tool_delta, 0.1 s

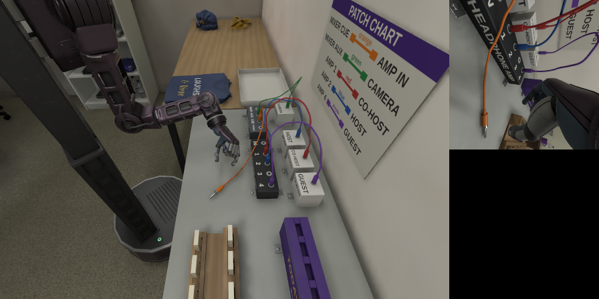R -20 525 448, -25 71 -66, 94 1 -35, 28, tips 13 11 105, 13 67 105, 5 37 63, -9 34 55, -18 33 50. Base. Camera 630, -3 72 69, 100 4 0

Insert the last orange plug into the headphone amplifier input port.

R506501532512499515499t500501500i500500500m500500500l500500500 B500500500
